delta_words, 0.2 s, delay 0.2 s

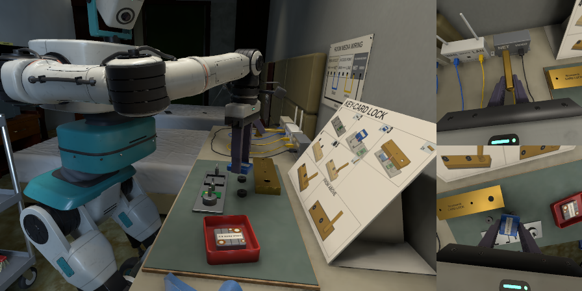R 68 249 630, 0 100 0, -44 0 -90, 50. L 185 240 1005, 57 82 -5, -9 0 -100, 21. Base. Camera 344, 1 30 95, 100 -4 0

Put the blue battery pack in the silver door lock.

R left 17 up 1 away 14 cw 17 close 9 L right 0 tipaway 0 close 10 B500500500
